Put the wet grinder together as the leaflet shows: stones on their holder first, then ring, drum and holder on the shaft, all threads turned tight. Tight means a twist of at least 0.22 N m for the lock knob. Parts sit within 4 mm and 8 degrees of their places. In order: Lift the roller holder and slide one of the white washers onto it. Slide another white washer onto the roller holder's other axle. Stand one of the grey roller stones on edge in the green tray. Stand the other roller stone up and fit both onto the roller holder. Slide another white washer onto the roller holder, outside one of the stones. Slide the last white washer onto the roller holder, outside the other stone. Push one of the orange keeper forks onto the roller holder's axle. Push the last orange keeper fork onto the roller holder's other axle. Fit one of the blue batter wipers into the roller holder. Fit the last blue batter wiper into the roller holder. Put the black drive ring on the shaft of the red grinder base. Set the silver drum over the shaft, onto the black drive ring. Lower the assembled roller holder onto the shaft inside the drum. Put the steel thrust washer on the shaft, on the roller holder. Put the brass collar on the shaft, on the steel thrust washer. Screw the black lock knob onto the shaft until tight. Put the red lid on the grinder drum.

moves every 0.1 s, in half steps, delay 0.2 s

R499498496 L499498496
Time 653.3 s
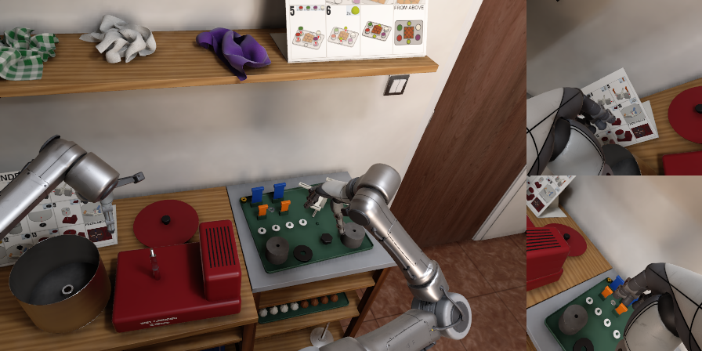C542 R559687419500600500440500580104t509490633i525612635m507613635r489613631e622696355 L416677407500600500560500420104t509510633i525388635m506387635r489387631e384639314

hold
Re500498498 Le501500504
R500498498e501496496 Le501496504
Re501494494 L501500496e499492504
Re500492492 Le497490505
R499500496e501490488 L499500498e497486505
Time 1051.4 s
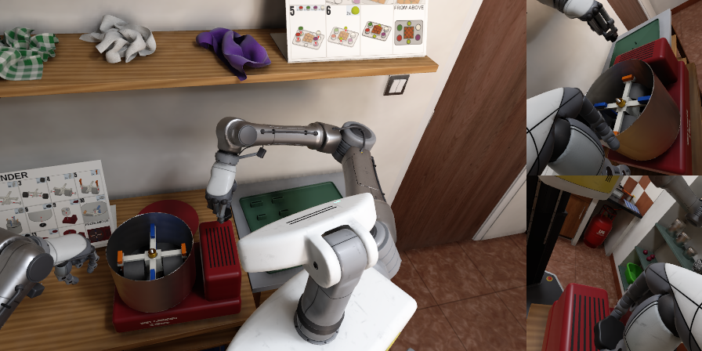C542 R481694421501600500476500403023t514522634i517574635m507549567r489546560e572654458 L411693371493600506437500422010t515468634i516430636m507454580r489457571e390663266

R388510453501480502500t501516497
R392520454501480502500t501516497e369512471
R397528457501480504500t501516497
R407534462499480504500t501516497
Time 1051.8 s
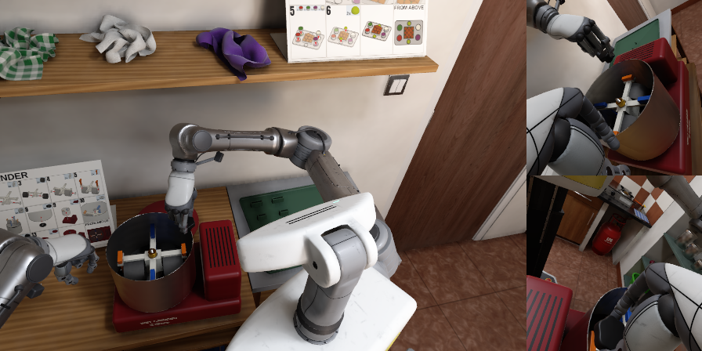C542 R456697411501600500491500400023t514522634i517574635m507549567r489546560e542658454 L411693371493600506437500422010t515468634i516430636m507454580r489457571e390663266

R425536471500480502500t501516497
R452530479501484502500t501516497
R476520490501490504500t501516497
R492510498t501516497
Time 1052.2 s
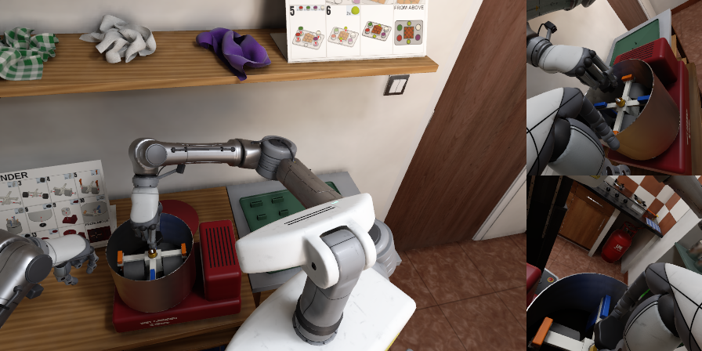C542 R441704405501600500504500400023t514522634i517574635m507549567r489546560e522661446 L410693371493600506437500422010t515468634i516430636m507454580r489457571e390663266

Rt501516497
Rt501516497
R504498501t501516497
Rt501516497
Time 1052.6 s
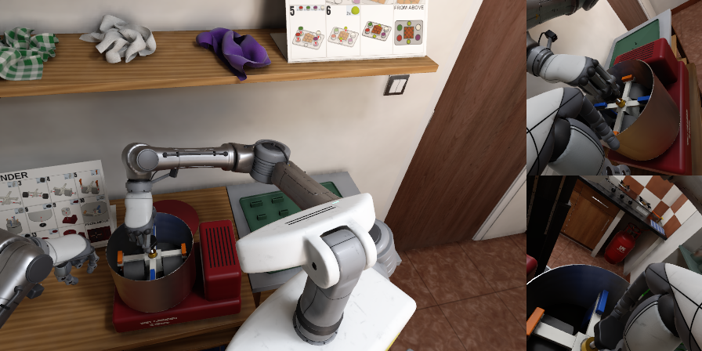C542 R441705405500600500505500400023t514522634i517574635m507549567r489546560e521662445 L411693371493600506437500422010t515468634i516430636m507454580r489457571e390663266

Rt501516497
R506498501t501516497
Rt501516497i501486497
R506498501t501516497
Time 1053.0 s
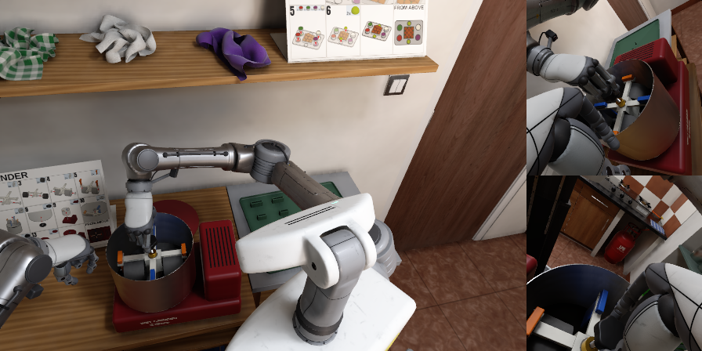C542 R441705405500600500505500400023t514522634i517574635m507549567r489546560e521662445 L411693371493600506437500422010t515468634i516430636m507454580r489457571e390663266

Rt501516497i502486497
Rt501515497
Rt501515497
R502500499t501515497i502485496
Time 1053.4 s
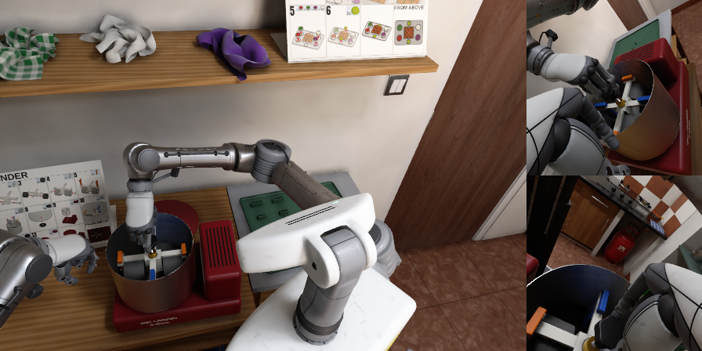C542 R441705406500600500505500400023t514523634i516575636m507549567r489546560e521662445 L411693371493600506437500422010t515468634i516430636m507454580r489457571e390663266

R504502499t501515497
R504506501t501515497
R504510501498500501500t501515497
R504514499t501515497
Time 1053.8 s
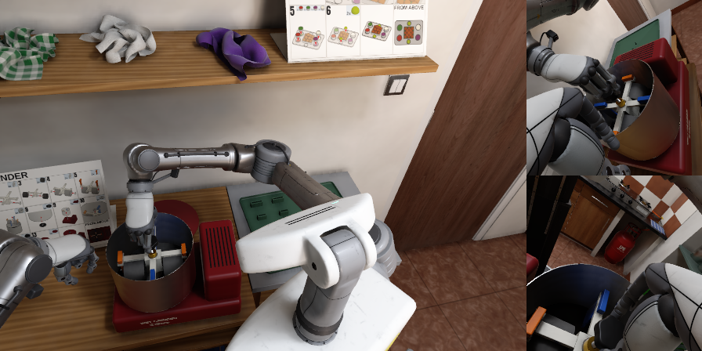C542 R441706406500600500505500400023t514523634i516574635m507549567r489546560e521663445 L411693371493600506437500422010t515468634i516430636m507454580r489457571e390663266

R504514499t501515497
R502512500500506500500t501515497
R502508500500514500500t501515497
R504504499500528500500t501515497
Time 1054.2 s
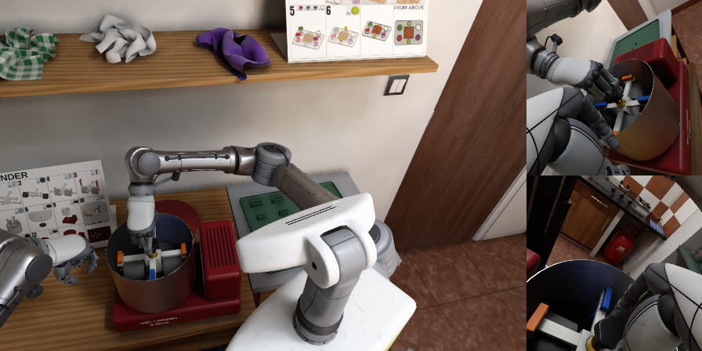C542 R441709406500600499502499400023t514523634i516574635m507549567r489546560e522665445 L411693371493600506437500422010t515468634i516430636m507454580r489457571e390663266

R504500499500540500500t501515497e533504515
R504500499500548500500t501515497
R502500499500552502500t501515497
R502500500500552502500t501515497
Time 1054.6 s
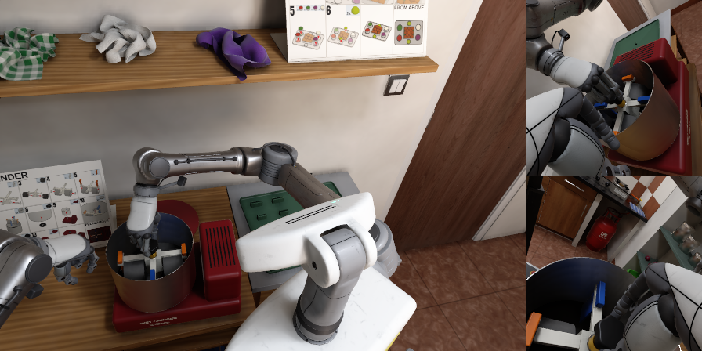C542 R441710405500600499472499404023t514523634i516574635m507549567r489546560e529666448 L411693371493600506437500422010t515468634i516430636m507454580r489457571e390663266

R504500501500548502500t501515497e537500516
R504500499500538502500t501515497
R502500499500526502500t501515497
R504500499498514500500t501515497
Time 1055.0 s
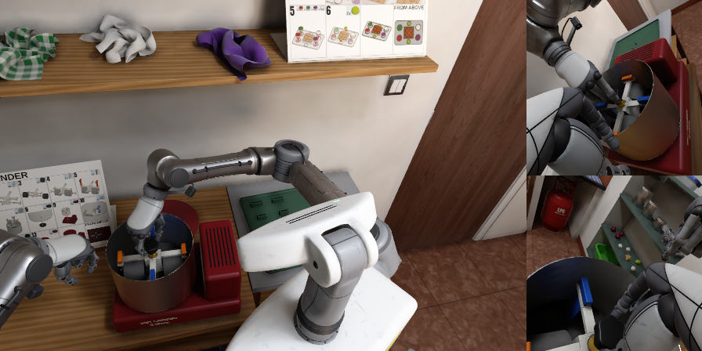C542 R441709405499600500443499418023t514523634i516574635m507549567r489546560e537666452 L411693371493600506437500422010t515468634i516430636m507454580r489457571e390663266

R504500499498506500500t501515497
Rt501515497
Rt501515497
Rt501514497i502487497
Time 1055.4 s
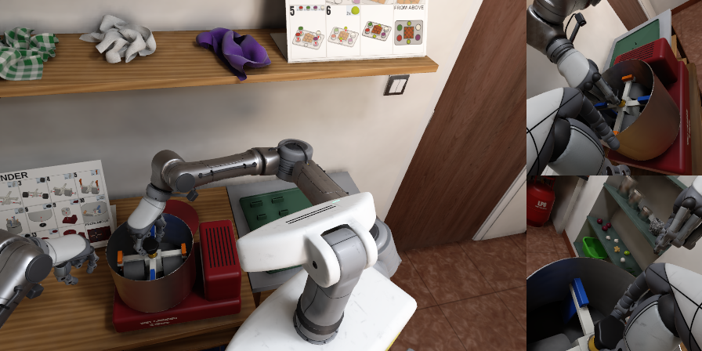C542 R441710405499600499440498420024t514522634i516575636m507549567r489546560e538666452 L411693371493600506437500422010t515468634i516430636m507454580r489457571e390663266

Rt500506499i500494499
Rt500499500i499500500
Ri500501500
Rt500499500
Ri501501500
R502498500t500499500i500501500
R497498520502496500500t500499500i500501500
R491500545502490500500
R500500558500486500500
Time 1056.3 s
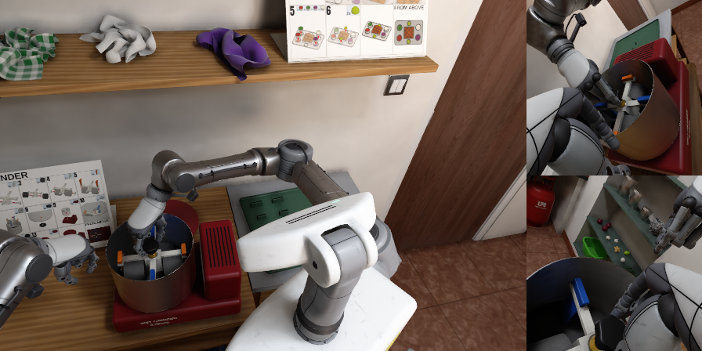C542 R441710407499600499441499419028t514520634i516579636m507549567r489546560e538666452 L411693371493600506437500422010t515468634i516430636m507454580r489457571e390663266

R516500558500486500500t500501500i500494499
R537500542500486500500i501490499
R553498518500486500500i503488499
R557498488500484500500t500501500i503491499
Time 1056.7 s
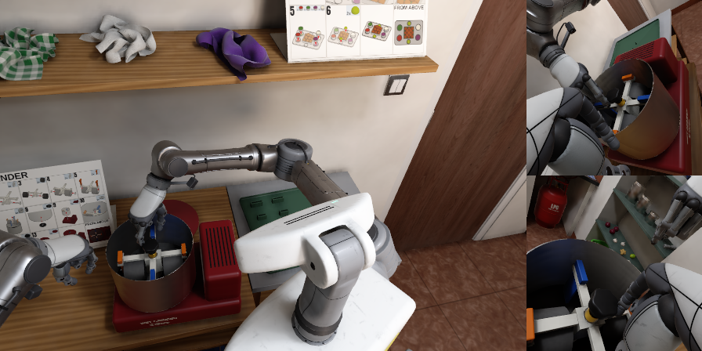C542 R441710418499600499449498414029t514520634i515582636m507549567r489546560e539666453 L410694371493600506437500422010t515468634i516430636m507454580r489457571e390663266

R545498462500484500500
R516500453502484499500i501501500
R488500451500486498500i499505501m500499504r500499504e462500488
R466500464500486498500i499506501m500499506r500497506e446494484
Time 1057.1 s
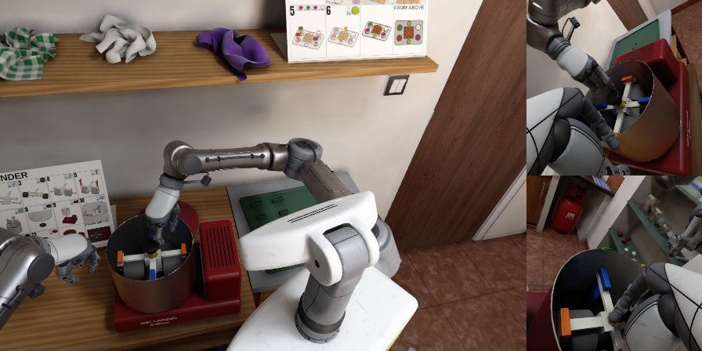C542 R450710412498600499458499409023t514521634i518573635m507549567r489546560e543666453 L412693371493600506437500422010t515468634i516430636m507454580r489457571e390663266

R453498484500486500500i498509501m500500506r500498507
R446498509500486502500i497510501m500499505
R449500530500488500500i497502500
R472500544500488500500i498497500
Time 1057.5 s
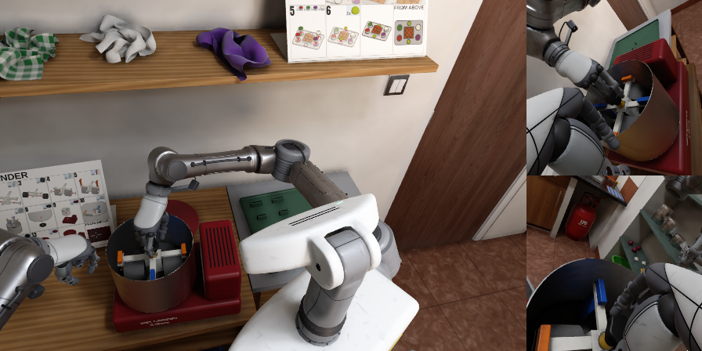C542 R440710409500600498470498404029t514522634i516586636m507547575r489544567e531666450 L411693371493600506438500422010t515468634i516430636m507454580r489457571e390663266

R497498551501488502500i499495499
R526496544501486502500i500494499
R546496530502486500500i501492499
R555498502500484498500i502491500
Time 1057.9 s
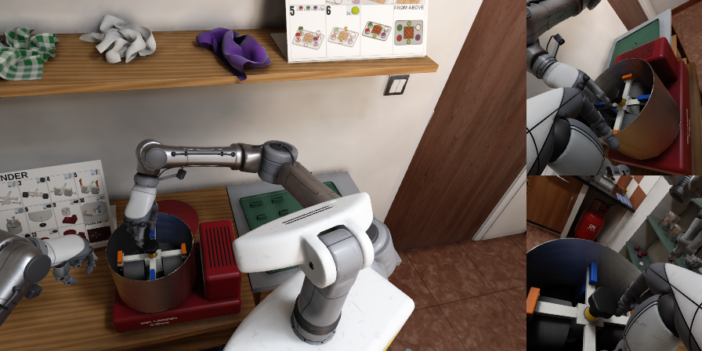C542 R438710418499600498478498403029t514521634i514586635m507547576r489544568e528665448 L410694371493600506437500422010t515468634i516430636m507454580r489457571e390663266

R556498475500484500500
R534500457500484500500i501503501e502500500
R505502448500484500500i500505501
R477500453500486498500i500504500
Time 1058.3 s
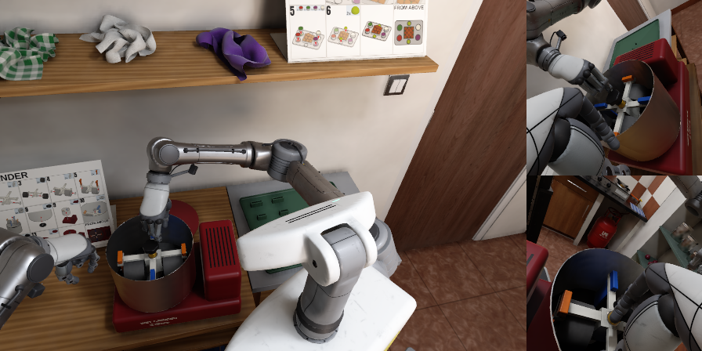C542 R448710415499600498488498401023t514521634i517575635m507547576r489544568e533665450 L412693371493600506437500422010t515468634i516430636m507454580r489457571e390663266

R459500467500486500500i499507501
R447500489500490500500i498508501
R446500511i498501500
R464500534i498496499
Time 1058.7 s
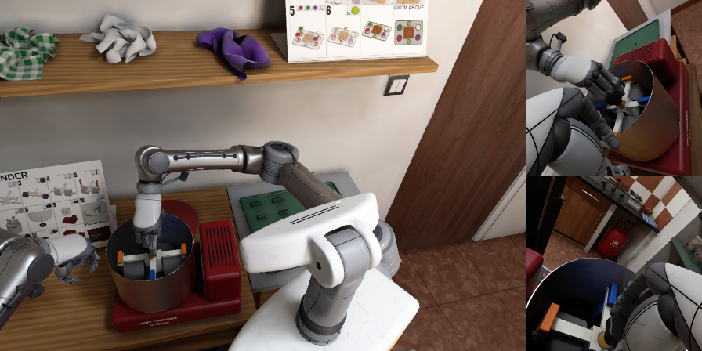C542 R441710408500600498499498400028t514522634i517585636m507547576r489544568e523665446 L411693371493600506437500422010t515468634i516430636m507454580r489457571e390663266

R489498551501502502500i498494499
R521498549i499493499
R544498538i501491500
R561498513i502490500
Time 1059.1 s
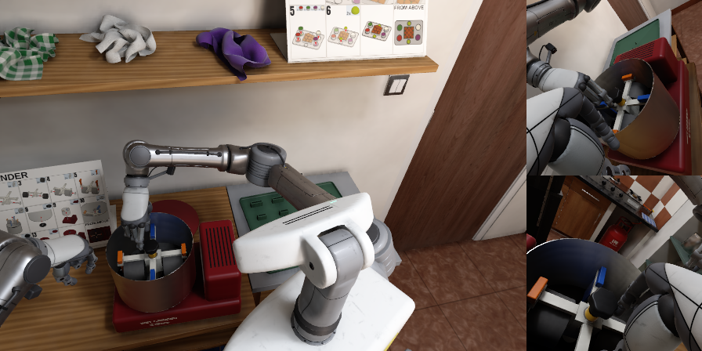C542 R436710417499600498498498400029t514521634i514586635m507547576r489544568e520664444 L410694371493600506437500422010t515468634i516430636m507454580r489457571e390663266

R566498484e544504522
R543498459e526504511
R516500446i500504500e498504500
R484500450i500506500
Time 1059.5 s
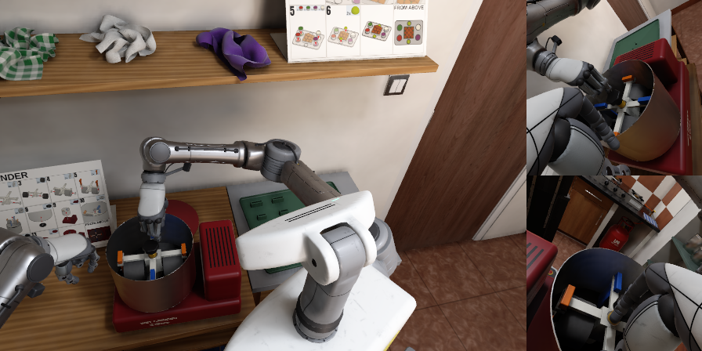C542 R447710416499600499498499400023t514521634i517573635m507547576r489544568e530664449 L412693372493600506437500422010t515468634i516430636m507454580r489457571e390663266

R461500465i499508501
R448500487i498509501
R446500511i498501500
R462500534i498496500
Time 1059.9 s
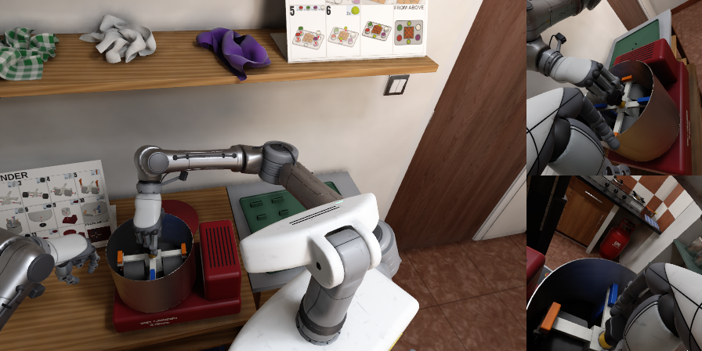C542 R439710408500600498499498400029t514522634i517586636m507547576r489544568e523665446 L411693371493600506437500422010t515468634i516430636m507454580r489457571e390663266

R489498551i499494500
R521498549i499493500
R544496538i501492499
R561498513i502492499
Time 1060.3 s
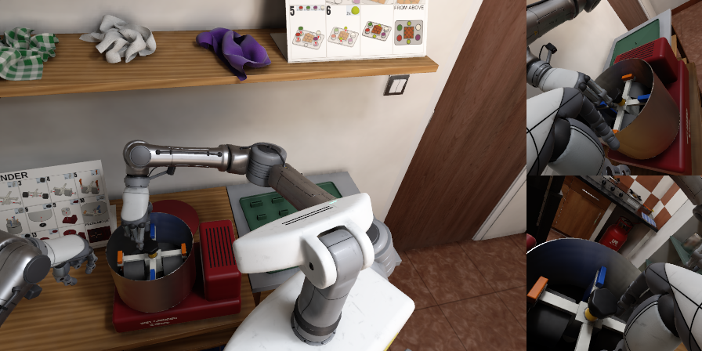C542 R436710417499600498498498400028t514521634i514585636m507547576r489544568e520664444 L410694371493600506437500422010t515468634i516430636m507454580r489457571e390663266

R564498483i501499500e542502521
R543498459i501503501
R516500446i500505501
R500502459i500505501
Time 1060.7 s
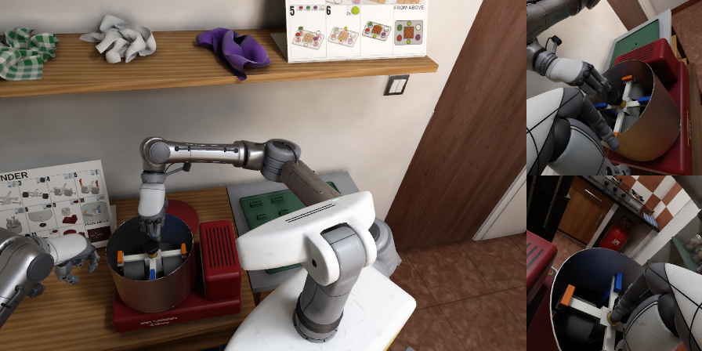C542 R447710416499600499498499400023t514521634i517574635m507547576r489544568e530664449 L412693372493600506437500422010t515468634i516430636m507454580r489457571e390663266

Ri499506501
Ri498507501
Ri498506500
Ri498505500
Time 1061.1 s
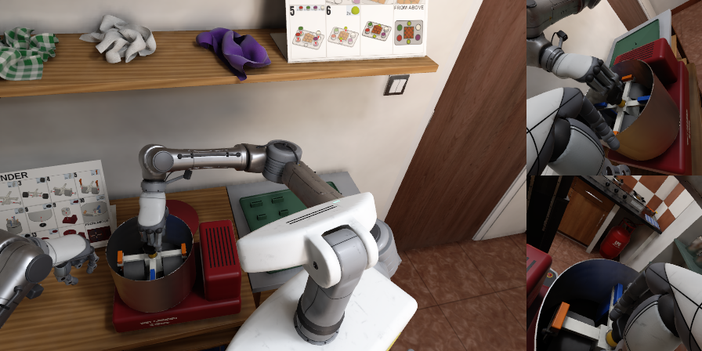C542 R447710410499600499498499400025t514522634i517578636m507547576r489544568e529665449 L411693371493600506437500422010t515468634i516430636m507454580r489457571e390663266

Ri498504500
R499498498
R484498490
R462498480i499501500
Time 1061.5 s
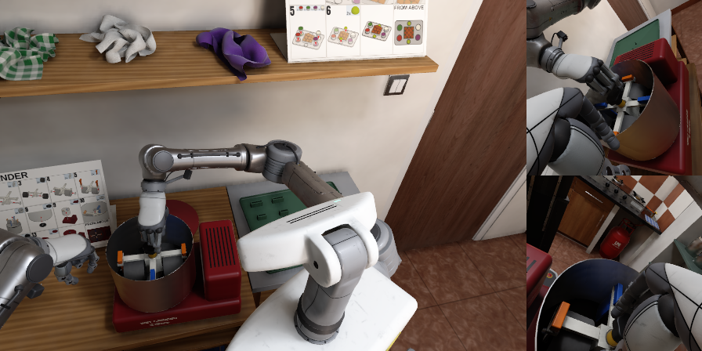C542 R446710410500600498498498400027t514522634i516582636m507547576r489544568e529665449 L411693371493600506437500422010t515468634i516430636m507454580r489457571e390663266

R448498487500490500500i499499500
R445498507500478500500i499496499
R454498525502470500500i500495499
R469498542501466502500
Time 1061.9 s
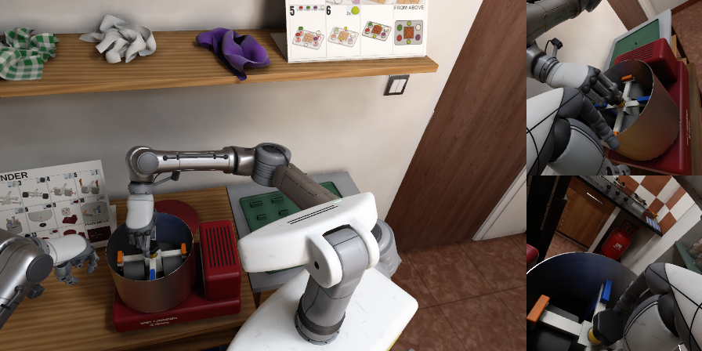C542 R437710409500600498507498400028t514521634i515583636m507547576r489544568e517664442 L411693371493600506438500422010t515468634i516430636m507454580r489457571e390663266

R494496548501466502500i501498500m500500502r500500501
R521496549502466500500m500500503r500499502
R541496533502466500500m500500503r500499503e500478502
R555498510502466500500e518474517
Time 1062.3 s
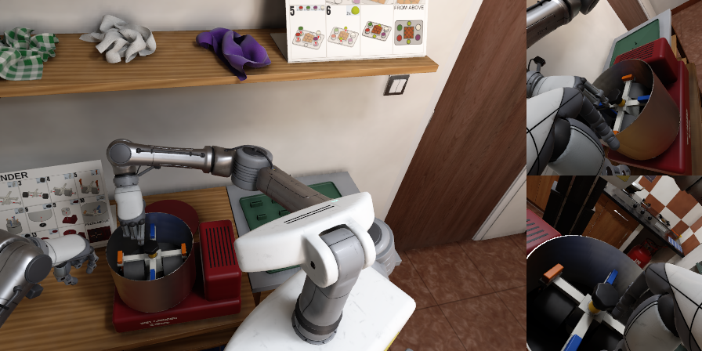C542 R435710419500600498534498406025t514521634i516579635m507547578r489543569e508661437 L411693371493600506437500422010t515468634i516430636m507454580r489457571e390663266

R551498478502466500500e515472514
R535498451500468498500e492474498
R518496455500476498500m500500501e486484490
R506498477e487494493
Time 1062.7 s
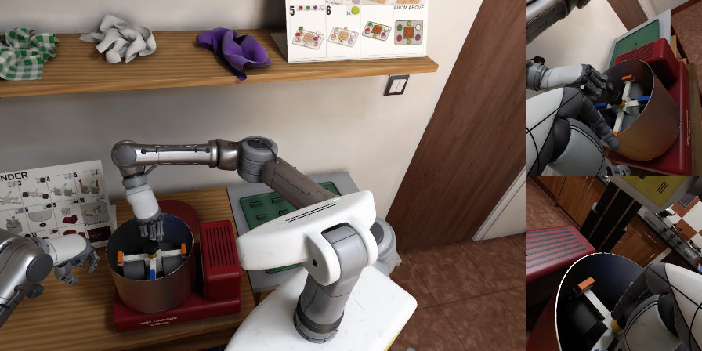C542 R443710414500600499556499417025t514521634i517578635m507547579r489543571e511655440 L411693371493600506437500422010t515468634i516430636m507454580r489457571e390663266

Ri499502501
hold
Ri499502501
R501500490
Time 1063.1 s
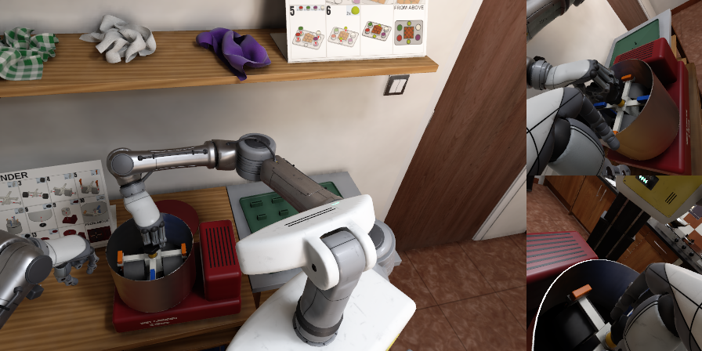C542 R443710413501600499558499418026t514521634i516580636m507547580r489543571e511654439 L411693371493600506437500422010t515468634i516430636m507454580r489457571e390664266

R495502478
R493502469
R491502469i499500499
R495502480i500499499
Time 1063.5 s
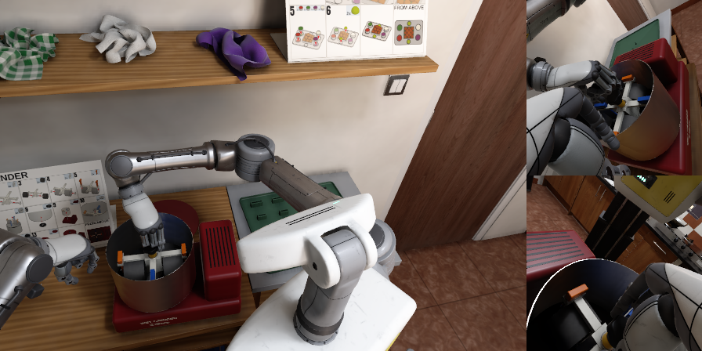C542 R442710408501600499558499418026t514521634i516581636m507547580r489543571e509655438 L411693371493600506437500422010t515468634i516430636m507454580r489457571e390664266

R500500492i500499499
hold
Rr500500501
Rt500503500i500497500
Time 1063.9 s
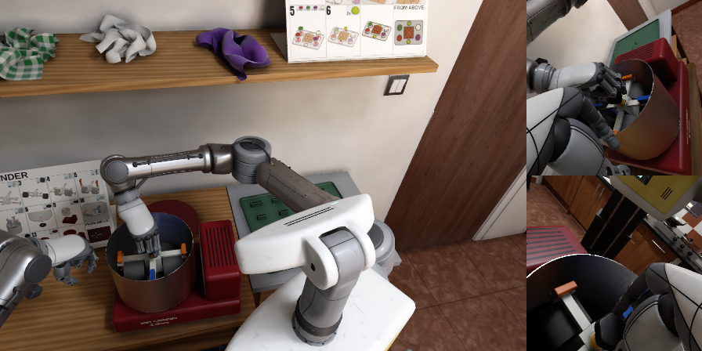C542 R441711406501600499558499418026t514521634i516580635m507547580r489543571e508655437 L411693371493600506437500422010t515468634i516430636m507454580r489457571e390664266

Rt500504500i500496500
hold
Rt500502500i501498500
Rt502519496i503481496m500500498r500501498
Rt503536488i505466488m500500496r500500497
Rt505544481i506458481r500500497
Rt505543482m500500497r500500497
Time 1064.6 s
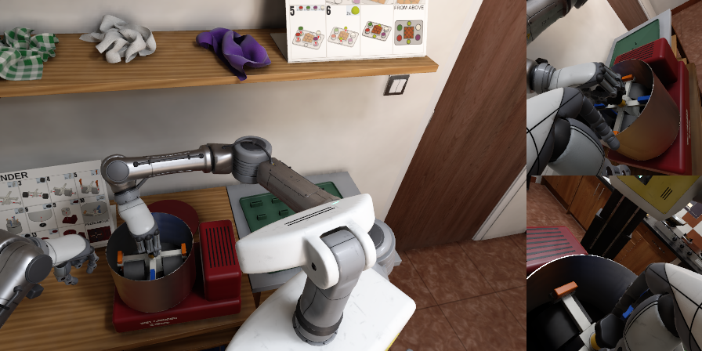C542 R441711406501600499557499418020t514525634i517576635m507547578r489544570e508655437 L411693371493600506437500422010t515468634i516430636m507454580r489457571e390664266

Rt505544481i507457480m500500497r500500497
Rt505544481m500500497r500500497
Rt505543481m500500497r500500497
Rt505544481m500500497r500501497
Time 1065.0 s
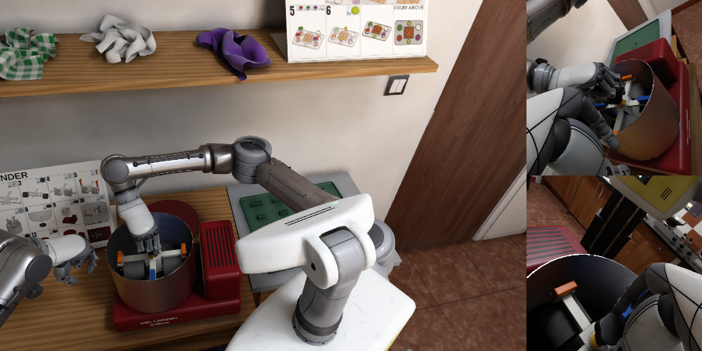C542 R441711406501600499557499418019t515526634i517576635m507547574r489544567e508655437 L411693371493600506437500422010t515468634i516430636m507454580r489457571e390664266

Rt505544481m500500497r500501497
R504498499500512500500t505544481m500500497r500501497
R504498499500528500500t505544481m500501497
R504498499500540500500t505544481r500501498
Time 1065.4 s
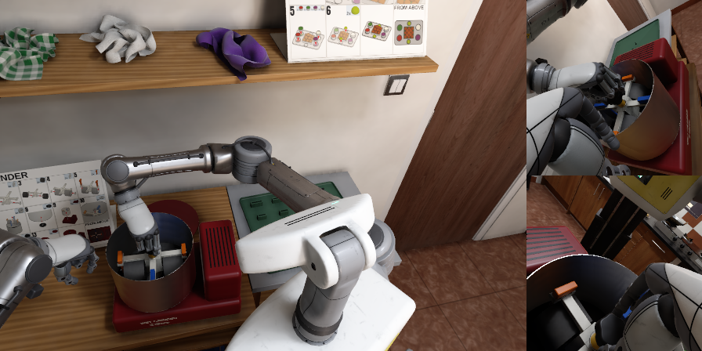C542 R441711406501600499557499418019t515526634i516576635m507547571r489544563e509655438 L411693371493600506437500422010t515468634i516430636m507454580r489457571e390664266

R504498499500548502500t505544481m500501499
R504498499498552501500t505544481m500501499r500502499e543502527
R504498499498554500500t505544481
R504498499500554500500t505544481
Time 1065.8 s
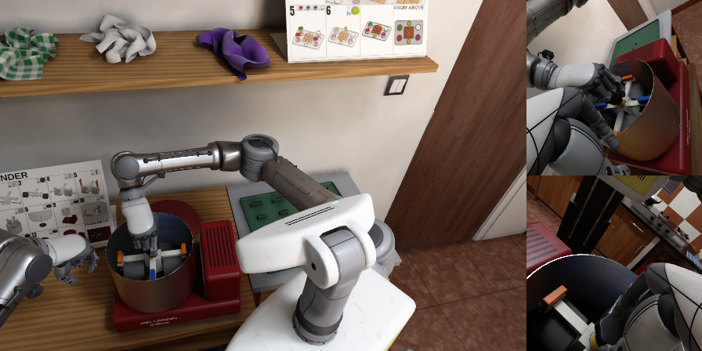C542 R441711406500600499529499404020t515526634i516576635m507548568r489546561e517656443 L411693371493600506437500422010t515468634i516430636m507454580r489457571e390663266

R504498499500554502500t505543481
R504498499500552502500t505544481
R504498499498552501500t505544481e544494522
R504498499498554501500t505544481
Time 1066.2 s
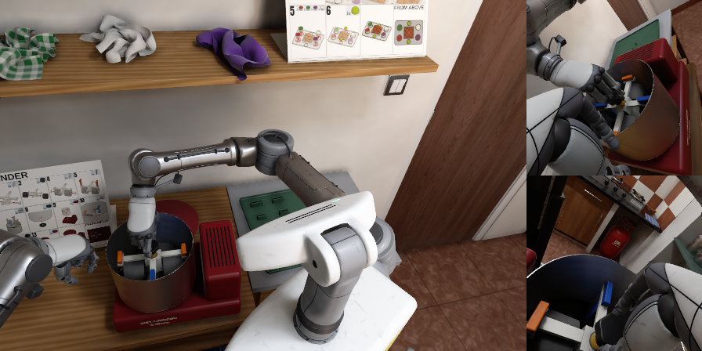C542 R441711406500600499484499401020t515526634i516576635m507549567r489547560e527655449 L411693371493600506437500422010t515468634i516430636m507454580r489457571e390663266

R504498499500554502500t505544481
R504498501500552500500t505544481
R504500501500552500500t505544481
R504500501501554502500t505543481
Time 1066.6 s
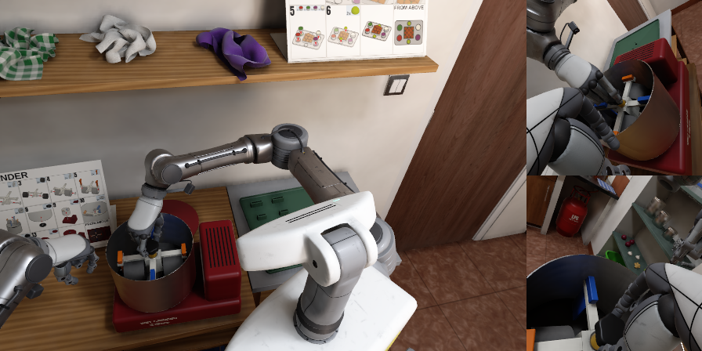C542 R441711406499600499452499412020t515527634i516576635m507549567r489547560e536653453 L411693371493600506437500422010t515468634i516430636m507454580r489457571e390663266

R504500501501554502500t505543481
R504498501500548502500t505543481e517490506
R502498500500542500500t505543481 Le499502504
R502498500500528500500t505543481e508506502
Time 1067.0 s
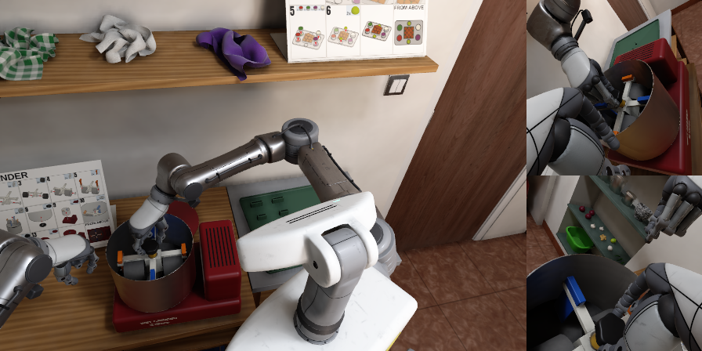C542 R441711406499600500422499437020t515527634i516577635m507549567r489547560e542650455 L411693371493600506437500422010t515468634i516430636m507454580r489457571e390664266

R502498499500512502500t505542481
Rt505543481
R502498500t505542481
Rt505543481
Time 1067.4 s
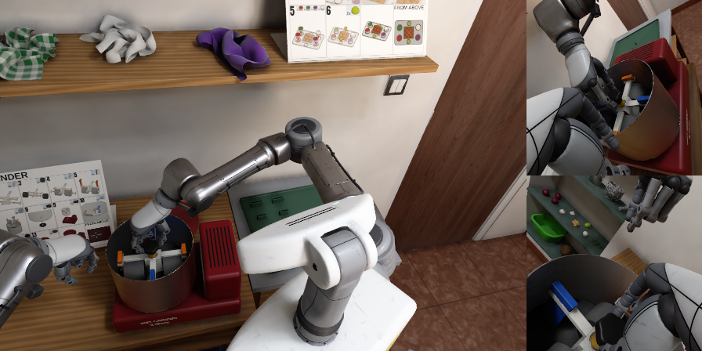C542 R441711406498600499413498451020t515527634i516577635m507549567r489547560e544651455 L411693371493600506437500422010t515468634i516430636m507454580r489457571e390663266

R502498500502508500500t505542481
R502498500500518500500t505542481
R502500500500526500500t504543481
R502500500500532500500t504543481
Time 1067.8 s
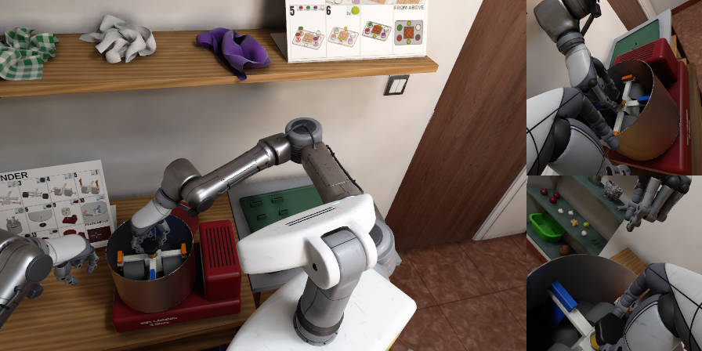C542 R441710406498600500411499455020t515527634i516577635m507549567r489547560e544652455 L411693371493600506437500422010t515468634i516430636m507454580r489457571e390663266

R502498500500536500500t504543481
R502498500500536500500t504542481
R502500500502534500500t504542481
R502500499502534500500t504542481
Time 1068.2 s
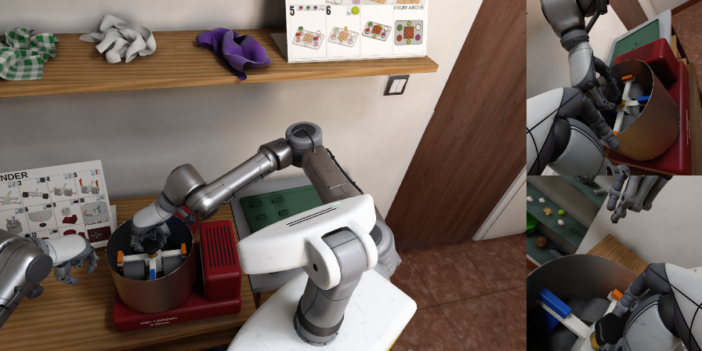C542 R441710406499600500402499481020t515527634i516577635m507549567r489547560e544656455 L411693371493600506437500422010t515468634i516430636m507454580r489457571e390663266

R502498500500534500500t504543481
R502500500500534500500t504542481
R502500500502534500500t504542481
R502500500502534500500t504543481
